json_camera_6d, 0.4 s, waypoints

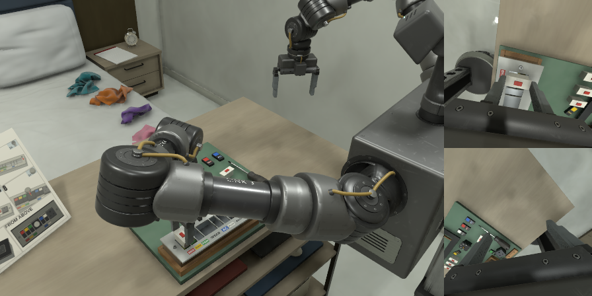R 229 -180 1269, 0 81 58, 99 -7 10, 110. L -99 211 985, 0 81 59, -66 -44 61, 49. Base. Camera 848, 0 -81 -59
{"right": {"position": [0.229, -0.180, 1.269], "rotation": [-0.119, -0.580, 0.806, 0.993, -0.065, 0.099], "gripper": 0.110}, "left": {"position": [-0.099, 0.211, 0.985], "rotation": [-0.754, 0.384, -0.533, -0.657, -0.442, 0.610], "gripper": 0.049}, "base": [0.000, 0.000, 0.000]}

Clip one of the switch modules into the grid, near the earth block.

{"right": {"position": [0.230, -0.180, 1.269], "rotation": [-0.118, -0.579, 0.806, 0.993, -0.065, 0.099], "gripper": 0.110}, "left": {"position": [-0.099, 0.217, 0.990], "rotation": [-0.752, 0.385, -0.534, -0.659, -0.441, 0.609], "gripper": 0.039}, "base": [0.000, 0.000, 0.000]}
